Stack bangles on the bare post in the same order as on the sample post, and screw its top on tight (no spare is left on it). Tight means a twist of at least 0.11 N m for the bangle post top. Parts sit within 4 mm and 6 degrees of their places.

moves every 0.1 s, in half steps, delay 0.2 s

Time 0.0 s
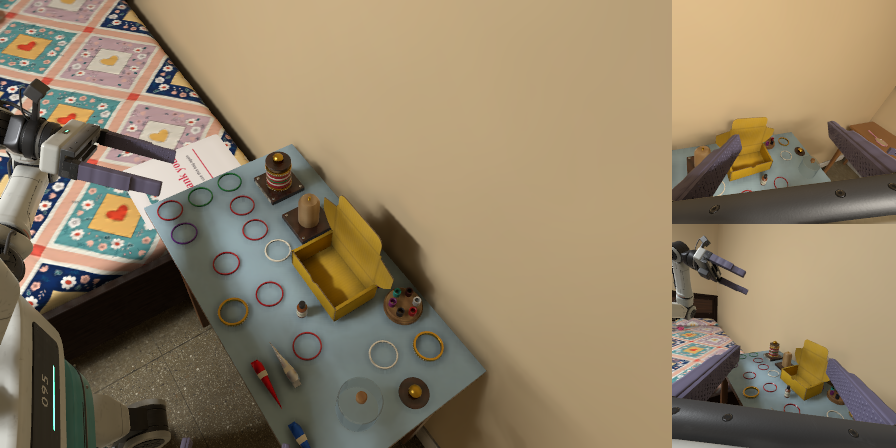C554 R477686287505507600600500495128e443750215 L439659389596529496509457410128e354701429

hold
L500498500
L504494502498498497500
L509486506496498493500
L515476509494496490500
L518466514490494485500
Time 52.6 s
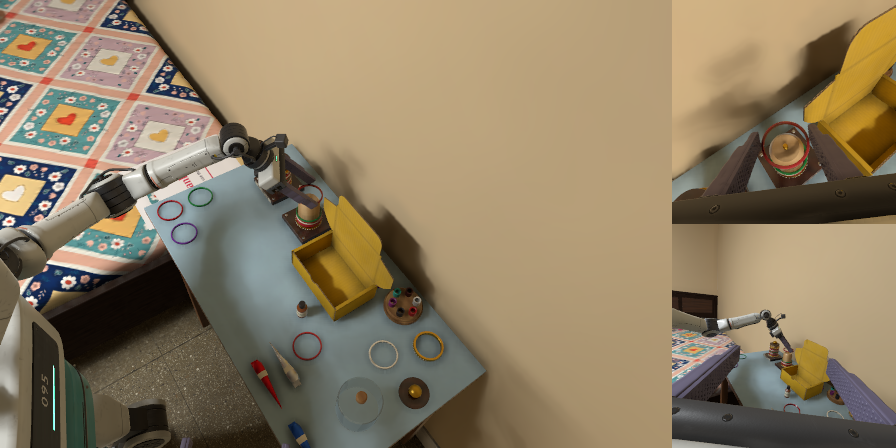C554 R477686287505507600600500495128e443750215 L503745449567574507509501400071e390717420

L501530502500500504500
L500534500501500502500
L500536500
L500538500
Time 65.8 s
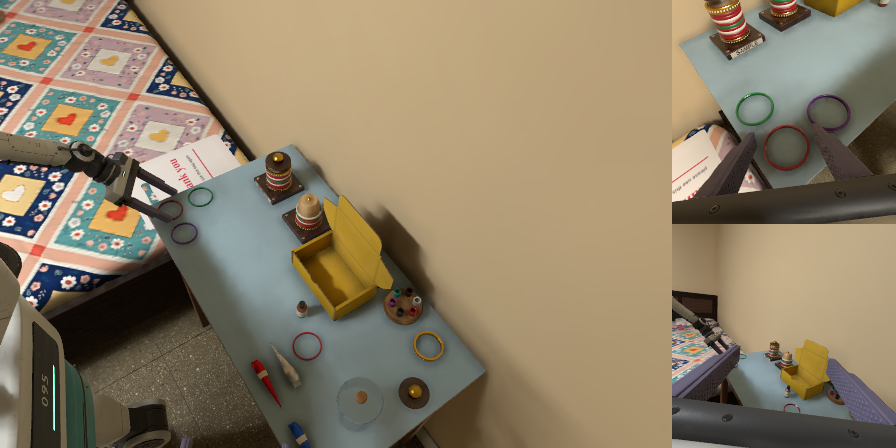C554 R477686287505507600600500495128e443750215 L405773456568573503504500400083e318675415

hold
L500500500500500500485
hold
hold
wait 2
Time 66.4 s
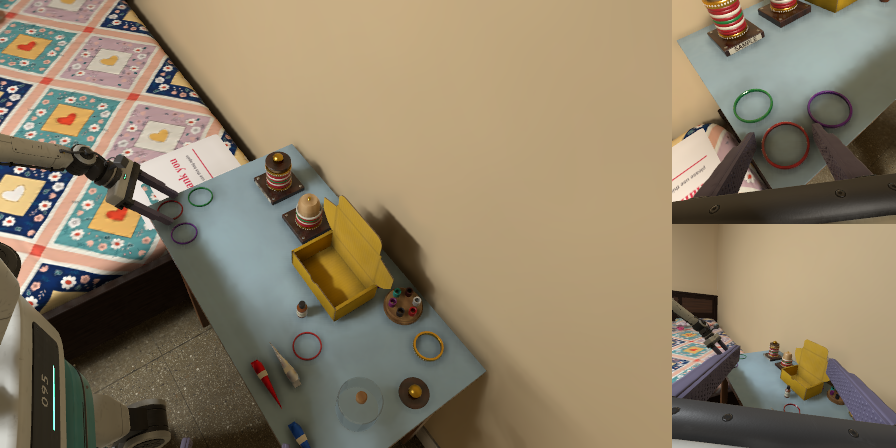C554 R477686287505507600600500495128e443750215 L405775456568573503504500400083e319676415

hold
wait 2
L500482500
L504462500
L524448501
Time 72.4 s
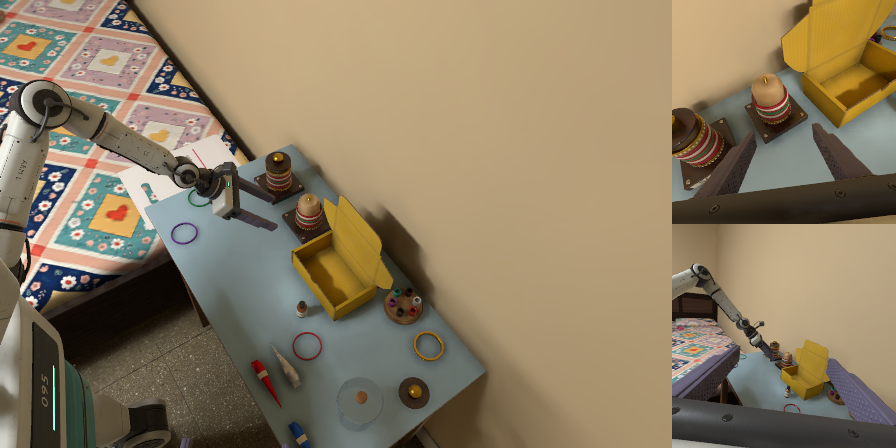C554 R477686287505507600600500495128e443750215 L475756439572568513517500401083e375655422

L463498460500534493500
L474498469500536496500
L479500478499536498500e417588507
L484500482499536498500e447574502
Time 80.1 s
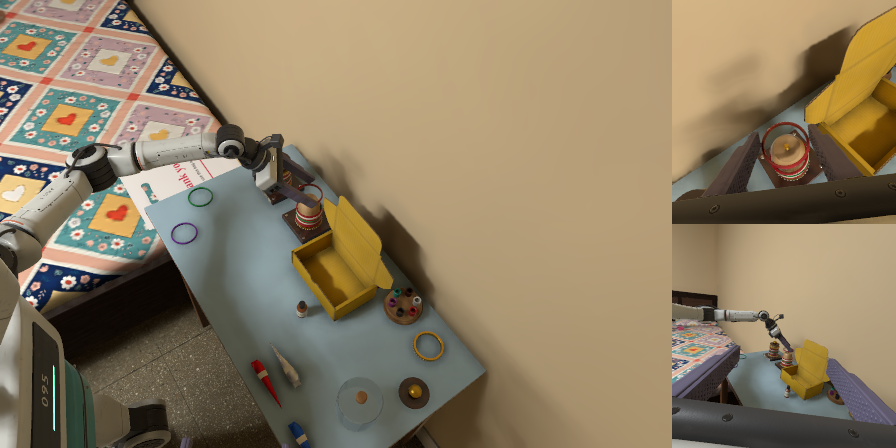C554 R477686287505507600600500495128e443750215 L503744450571571507509501400071e382703427

L502518499498500508500
L503526501500500507500
L501532502500500504500
L500534500
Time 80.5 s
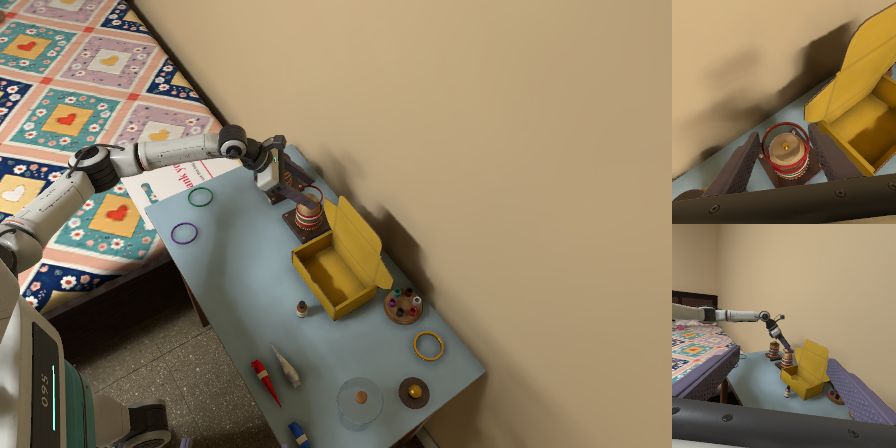C554 R477686287505507600600500495128e443750215 L503746450568573506509500400071e384703427

L500532500
L500528500
L500522500500500500512
L499514498
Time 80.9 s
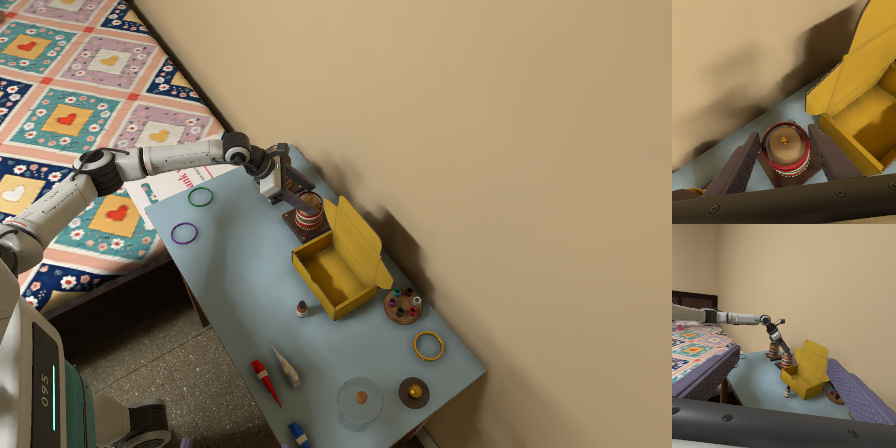C554 R477686287505507600600500495128e443750215 L503753450567574506509501400071e385705426

hold
L500500500
hold
hold
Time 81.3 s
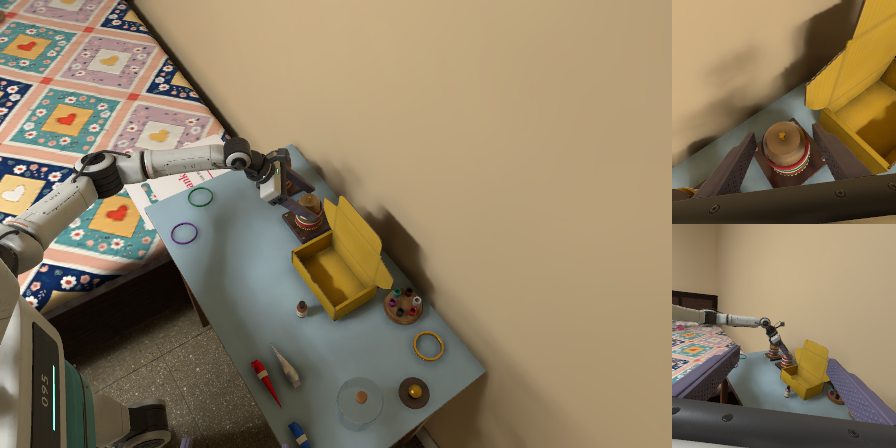C554 R477686287505507600600500495128e443750215 L503756450567574506509501400083e385707426

hold
L483492499
L465482494
L448470478500496500500
L445466457499494498500
L475478431499490498500
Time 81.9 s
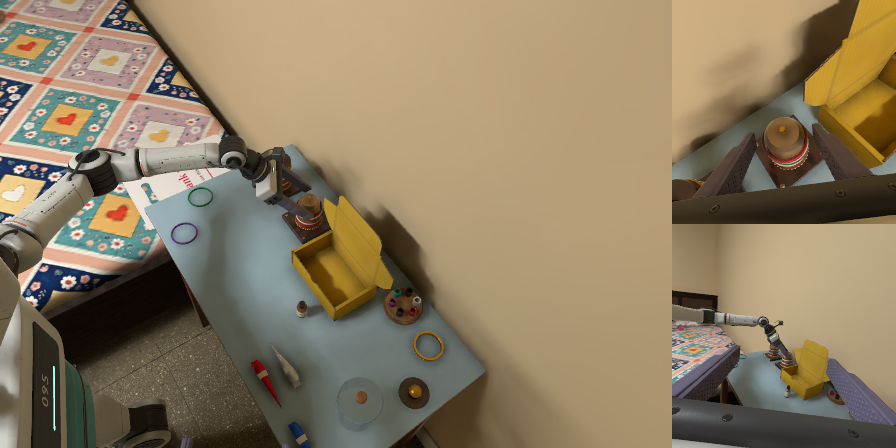C554 R477686287505507600600500495128e443750215 L499754449567574506509501400083e381705427

L512494410499484498500
L533502399501482497500
L534502400501482497500e547514489
L533500402500482496500
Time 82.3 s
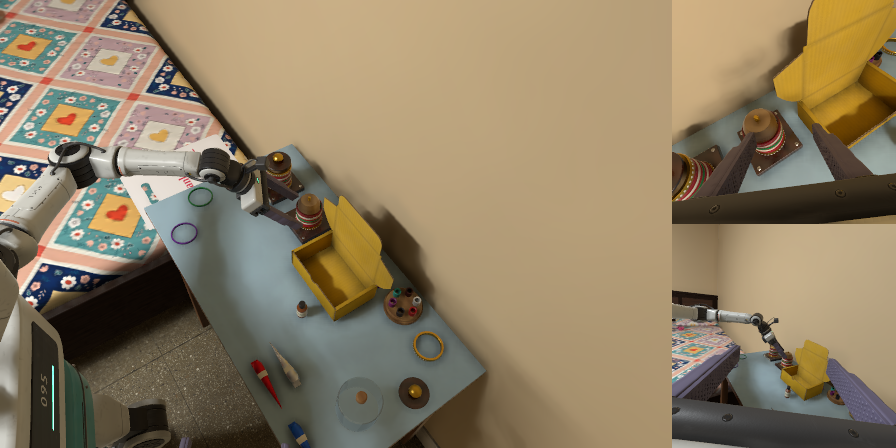C554 R477686287505507600600500495128e443750215 L494750435567573512517500401083e373703429

L534500400500482496503
L533504399501482497500
L534502400501482497500
L533500402501482497500
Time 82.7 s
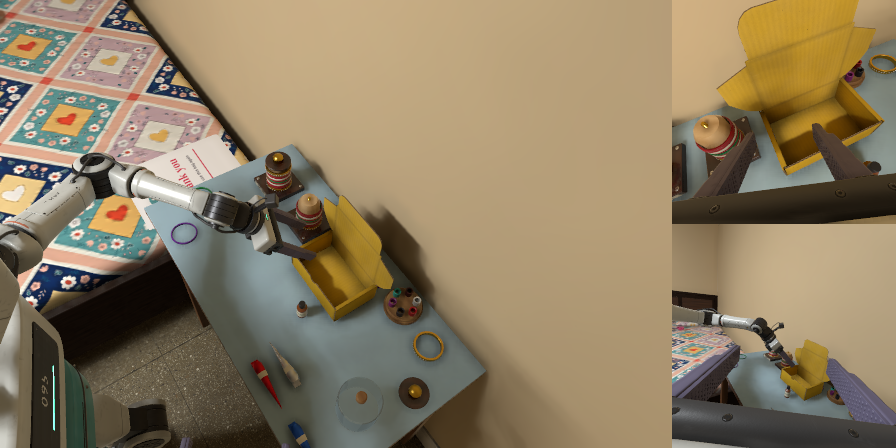C554 R477686287505507600600500495128e443750215 L501750413567571522531500405083e386708425

L533502402502482496500
L530502405502484496500e583516436
L528502414501484497500e576508436
L522502434501488497500e556506446
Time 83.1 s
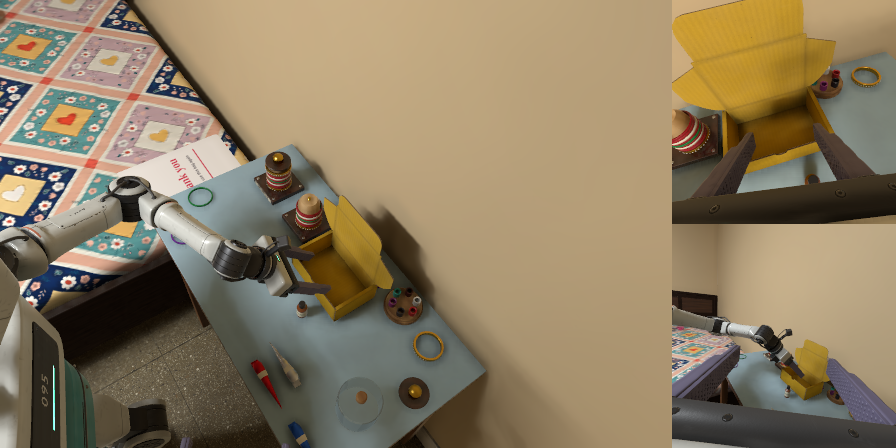C554 R477686287505507600600500495128e443750215 L508750391565569532544500410086e405714414

L515500455502492499500e537494465
L506500480e518492484
Le503496498
hold
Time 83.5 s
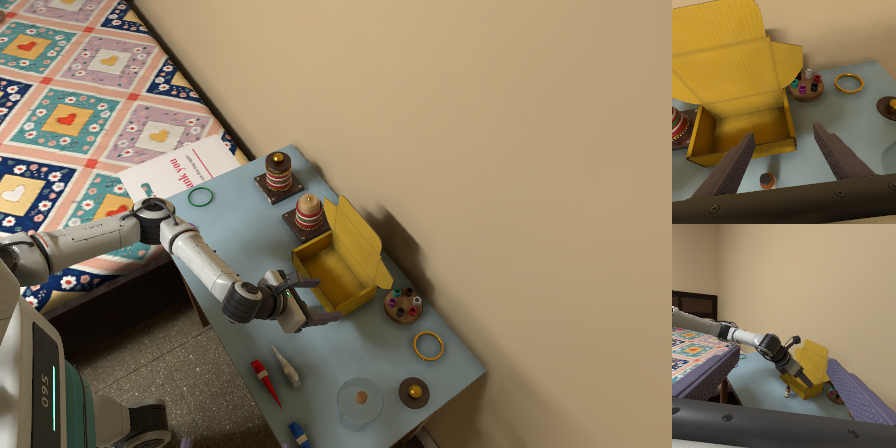C554 R477686287505507600600500495128e443750214 L513750376562568539552501415086e418715402

hold
B501500499
B509500494
B524500485
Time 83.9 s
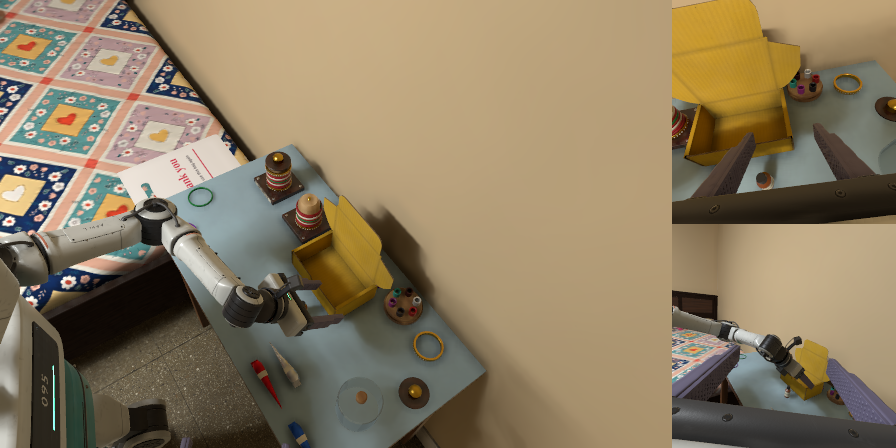C554 R477686287505507600600500495128e443750215 L513751375562568539552501415086e419714401

B539499476
L506504498 B549499469
B553498467
B550498469
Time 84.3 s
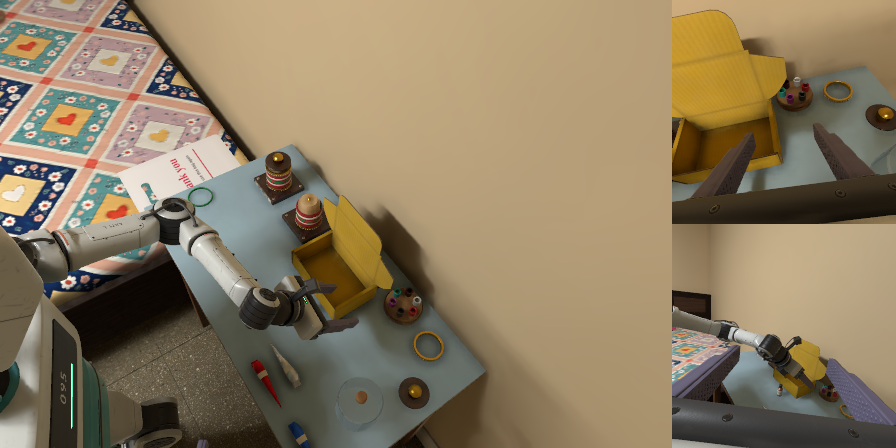C554 R486686286509507599600500491128e449750214 L526750372564568536549500413086e432714402

R499500498 B541499474
B526500482
R496498500 L496498500 B510500493
L494496502
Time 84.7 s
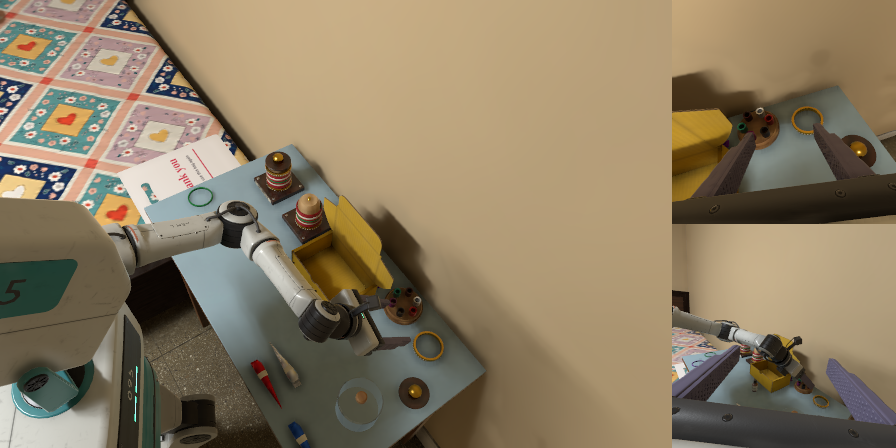C554 R506686280518507598598500482128e462750213 L554751362567568530540501408086e463714401

hold
hold
hold
hold
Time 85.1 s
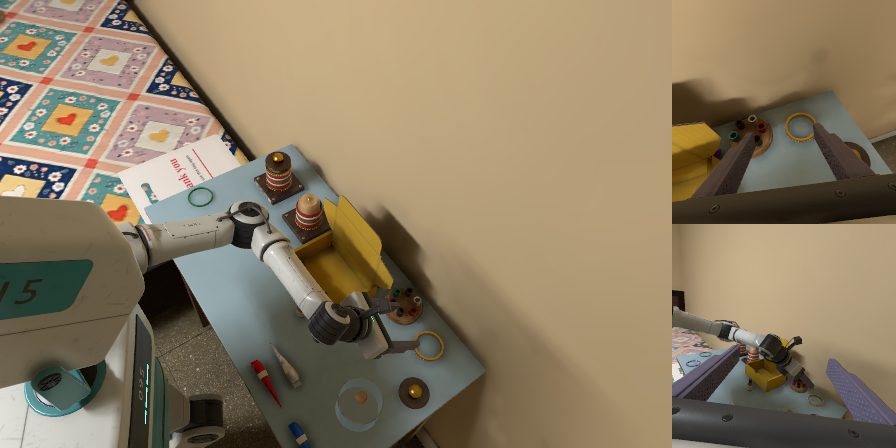C554 R508686280519507598598500481128e463750213 L556750361567568529539501408086e467714401

L519500500e508486495
L541502498e519474486
L564514497e526482467
L578532496e527488457
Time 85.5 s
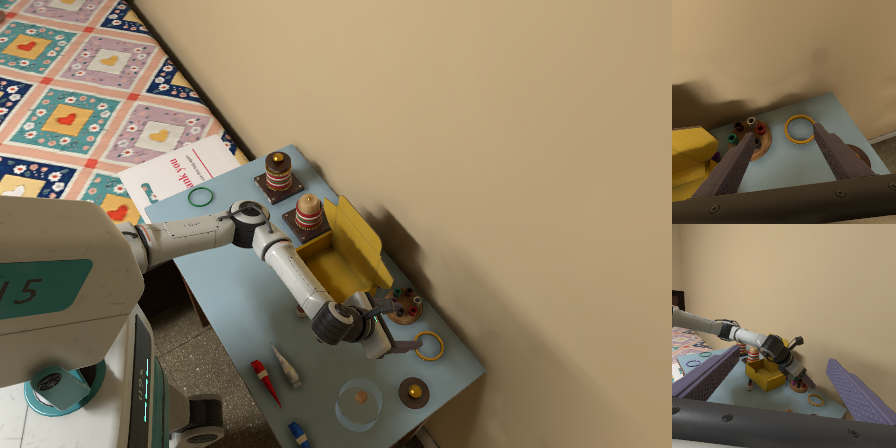C554 R508686280519507598598500481128e463750213 L559750361567568529539501408086e468713401

L570556499499500498500e523494457
L551572499e515502464
L529564498e510504475
L513544499e503506486
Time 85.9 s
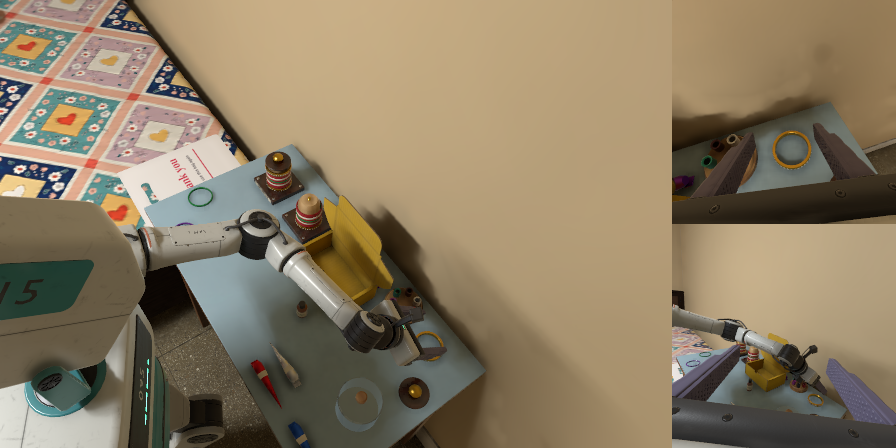C554 R508686280519507598598500481128e463750213 L575760361567568530540501408086e473710392

L504522500
hold
hold
hold
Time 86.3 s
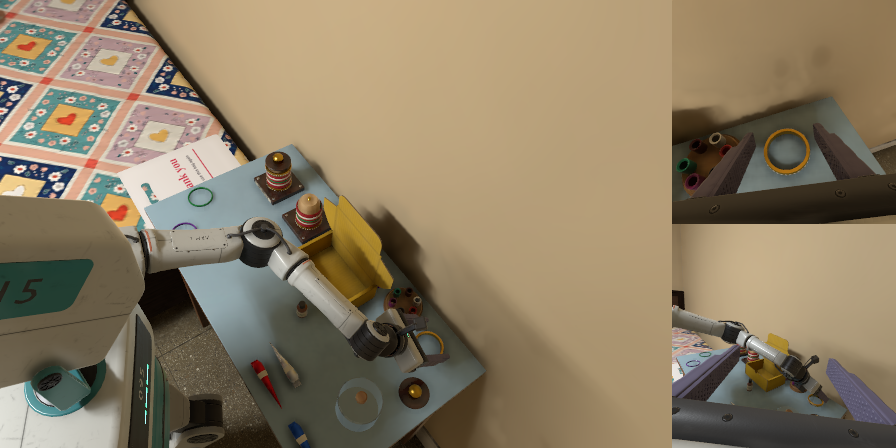C554 R508686280519507598598500481128e463750213 L577768360568568529540500408086e475711388

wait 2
L500518500
L500534500e500504496
L499536498e501500494
L500524500e501502494
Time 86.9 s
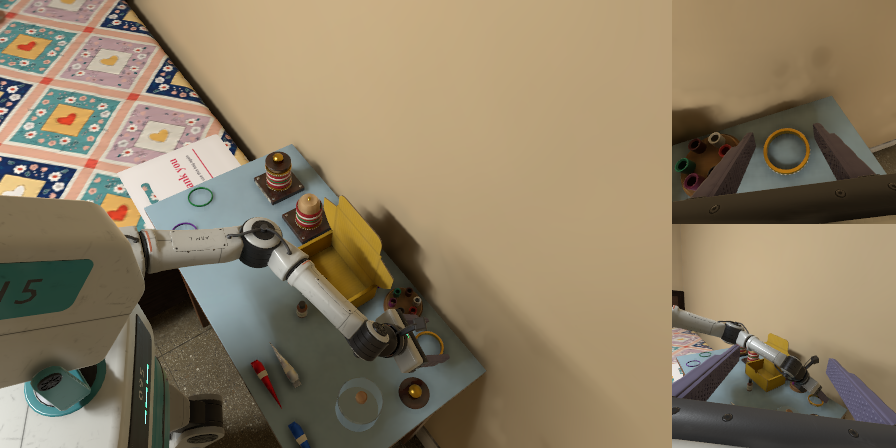C554 R508686280519507598598500481128e463750213 L577769360568568529539500408086e475712388

L498514501e502502496
hold
L500500500
L500500500500500500486
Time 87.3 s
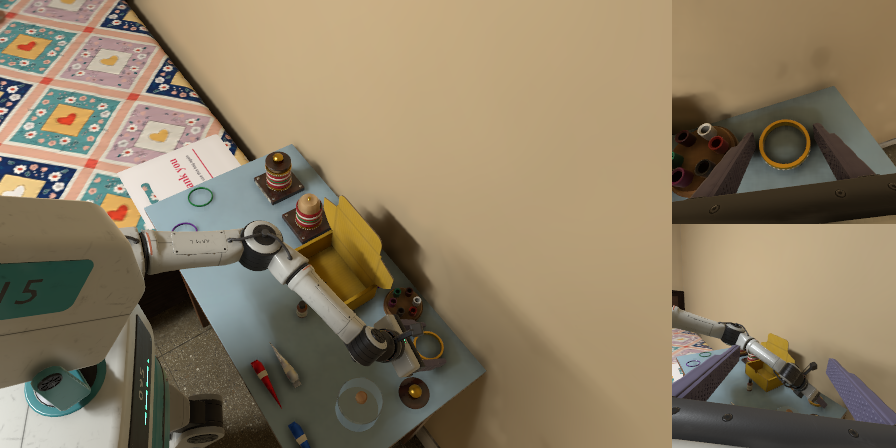C554 R508686280519507598598500481128e463750213 L577775360568568529540500408086e475712387

L500500500
hold
hold
hold
hold
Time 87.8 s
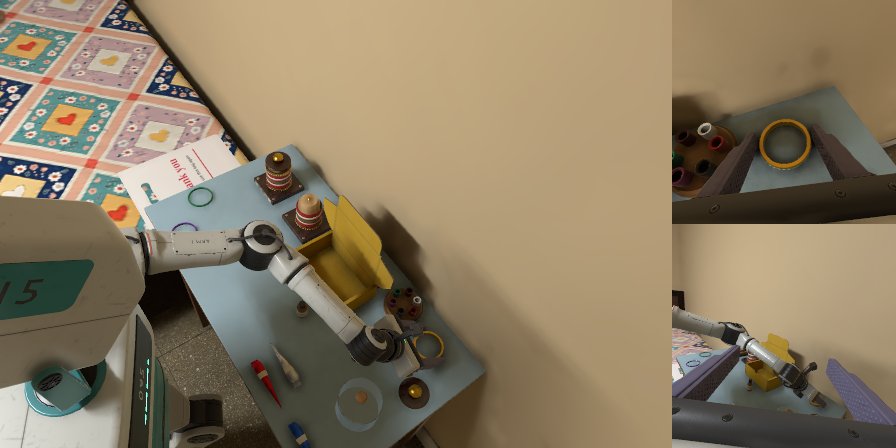C554 R508686280519507598598500481128e463750213 L577775360568568529540500408074e475712387

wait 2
L500480500
L496460498500502500500
L479444482500506500500
L458440467500512500500
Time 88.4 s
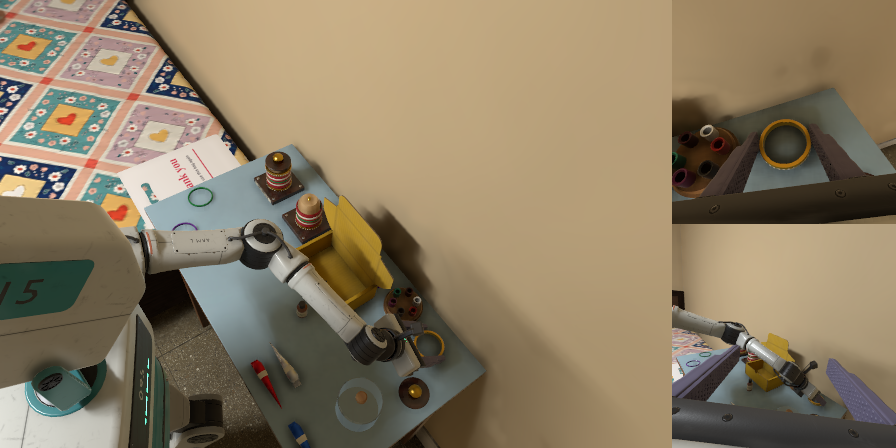C554 R508686280519507598598500481128e463750213 L577772360568567529539500408074e475711387

L433448472500518500500
L413460489500520500500
L407468514500520500500e449478589
L409470536500520500500e436472594
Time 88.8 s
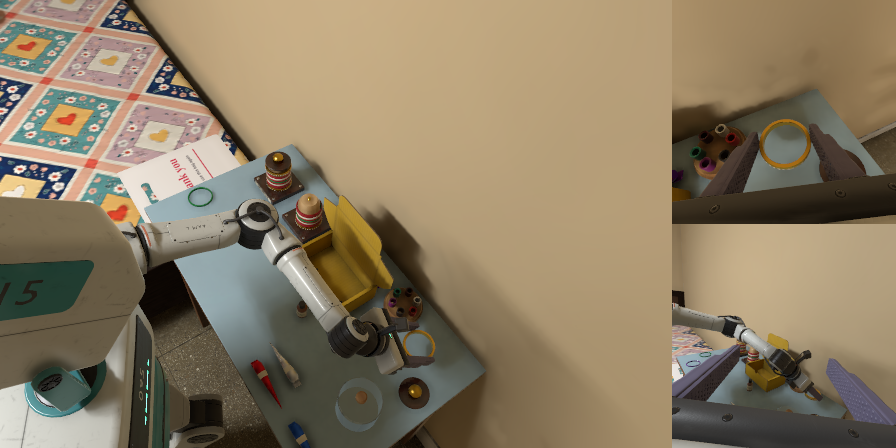C554 R508686280519507598598500481128e463750213 L566761355571567522529500404074e472706396

L414476554498518501500
L418480566499514503500
L424480574501512502500
L429480578500512500500
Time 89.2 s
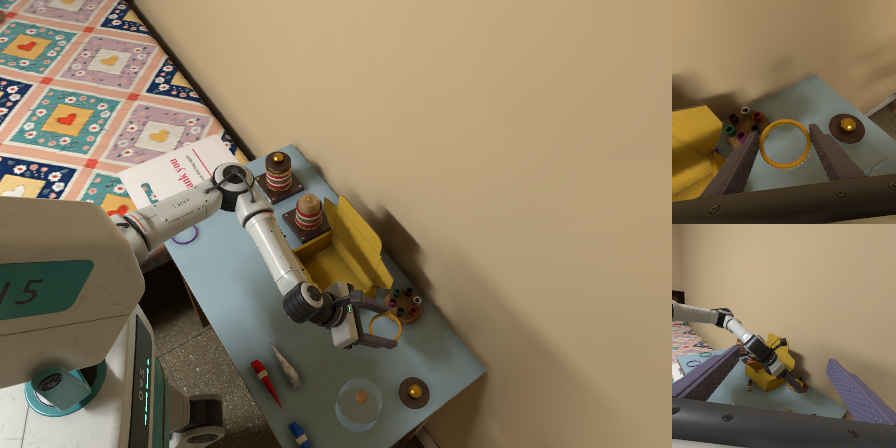C554 R508686280519507598598500481128e463750213 L546754364573567511515500401074e459701417

L433482582500510500500
L435484584501510502500
L437486584501510502500
L438484586500508500500
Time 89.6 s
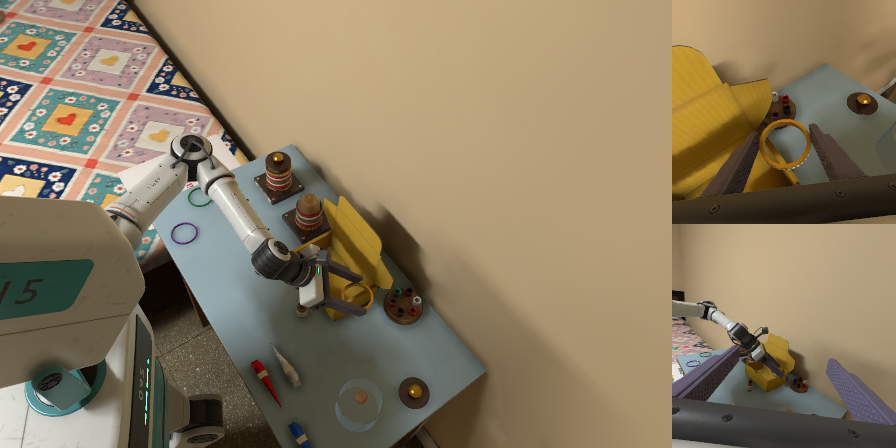C554 R508686280519507598598500481128e463750213 L530750381574567505507500400074e435697433

L438486586500508500500
L438486586500508500500
L439484588498508501500
L441484587501508502500
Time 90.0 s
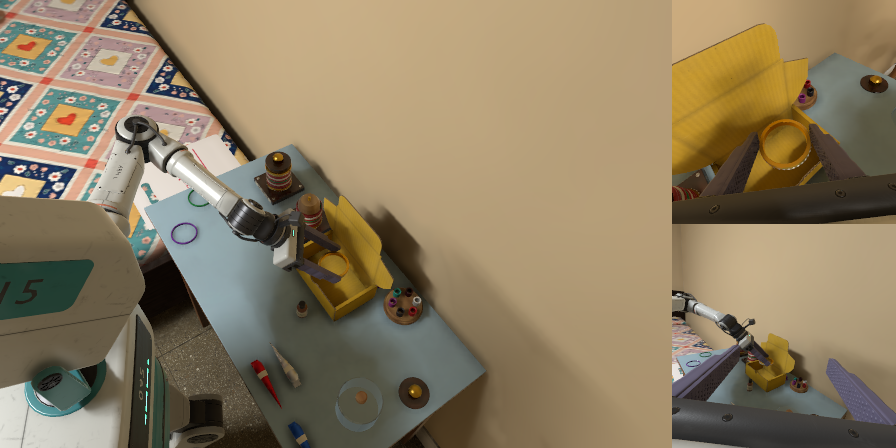C554 R508686280519507598598500481128e463750213 L517747400574567500499500400074e407692439

L443486590501508502500e407488480
L447490592500506500500
L456490596500502500500
L467494598501498502500
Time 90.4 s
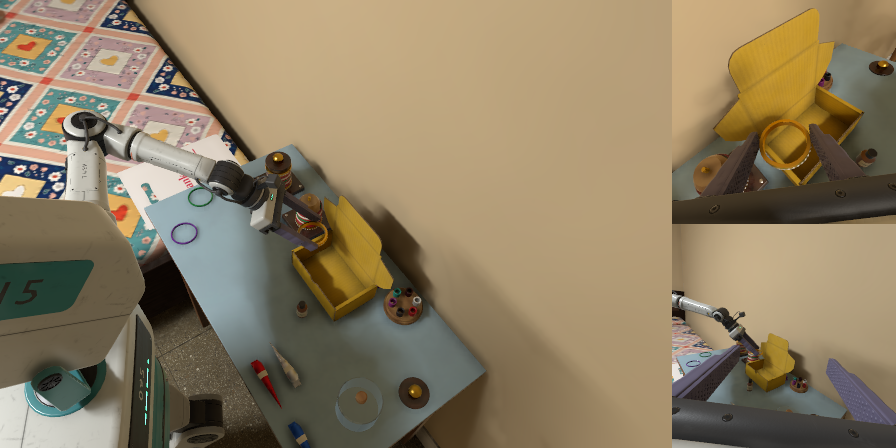C554 R508686280519507598598500481128e463750213 L504743420574567495494500400074e383687436

L489502599501490502500
L509508593500482500500
L521508567500480500500
L524506539502484499500
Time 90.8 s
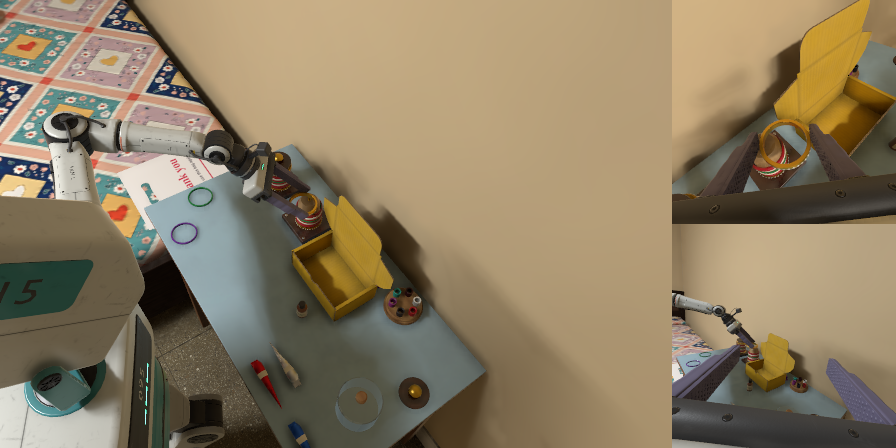C554 R508686280519507598598500481128e463750213 L499743442574567499499500400074e375686433

L516504518
hold
L500500500501498502500
hold
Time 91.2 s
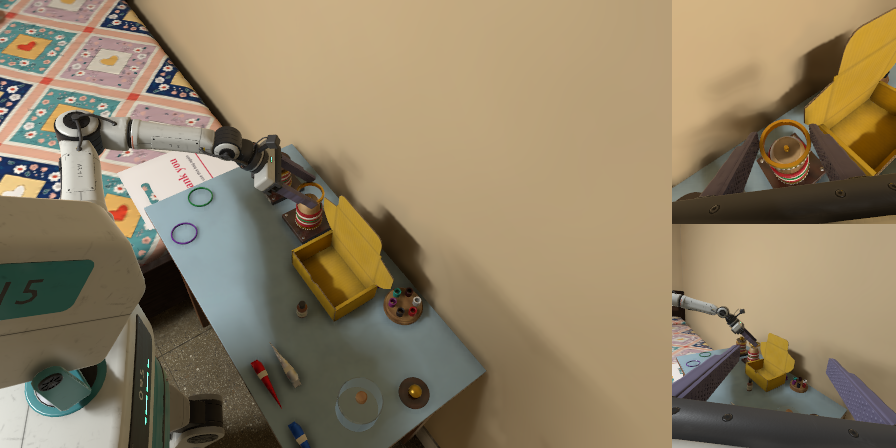C554 R508686280519507598598500481128e463750213 L503744450574567506508500400074e380686435

L501500497500500500500
L499502498
L500514500
L500526500
